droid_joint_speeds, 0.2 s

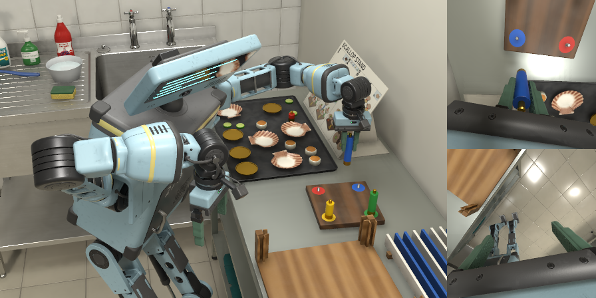R joints 13 134 32 124 137 -80 46, 334 -274 1190, 0 0 -100, 0 -100 0, 110. L joints 107 65 -78 95 90 -99 144, 495 415 1031, 0 -1 -100, -91 -41 0, 23. Torso joints 455. Base. Camera 807 -1209 2092, -35 76 -55, 91 42 -1

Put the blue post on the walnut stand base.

[0.00, 0.00, 0.00, 0.00, 0.00, 0.00, 0.00, 0.00, -0.01, -0.63, 0.00, -0.50, -0.11, -0.02, 0.64, 0.88, 0.000, 0.000, 0.000, 0.00]
